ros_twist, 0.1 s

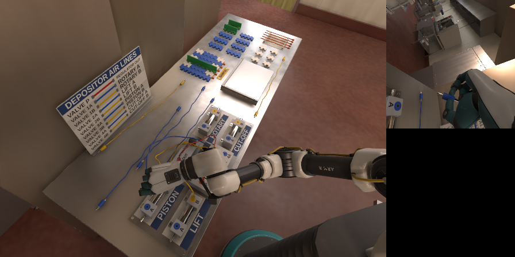R 545 -393 1033, 55 -34 -76, 82 37 43, 2, tips 18 34 106, 19 57 108, 6 45 63, -10 43 56, -22 41 51. Base. Camera 514 -133 1688, -21 -55 -81, -96 26 7

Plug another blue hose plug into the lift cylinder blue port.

twist: {linear: {x: -0.079, y: 0.140, z: -0.009}, angular: {x: -0.86, y: -0.20, z: 0.74}}
gripper: {position: 0.000}
thumb: {thumb_x: 0.000, thumb_y: 0.000, thumb_z: 0.000}
index: {index_x: 0.000, index_y: 0.000, index_z: 0.000}
middle: {middle_x: 0.000, middle_y: 0.000, middle_z: 0.000}
ring: {ring_x: 0.000, ring_y: 0.000, ring_z: 0.000}
little: {little_x: 0.000, little_y: 0.000, little_z: 0.000}
cmd_vel: {linear: {x: 0.000, y: 0.000}, angular: {z: 0.00}}
